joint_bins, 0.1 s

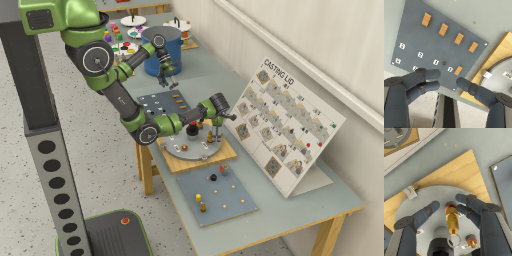R joints -10 18 78 34 -73 120, 597 -69 898, 0 0 -100, -41 -91 0, 30, tips 0 -24 146, 12 22 146, -12 23 146. L joints 21 5 106 42 -105 105, 487 302 972, 0 0 -100, 38 -92 0, 26, tips 0 22 129, 12 -21 131, -12 -21 131. Torso joints 734. Base. Camera -10 -1317 1987, 29 74 -60, 93 -36 1

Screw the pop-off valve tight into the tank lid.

124 120 140 126 128 134 61 128 128 128 128 128 128 128 128 128 128 128 129 128 128 128 53 128 128 128 128 128 128 128 128 128 128 128 128 128
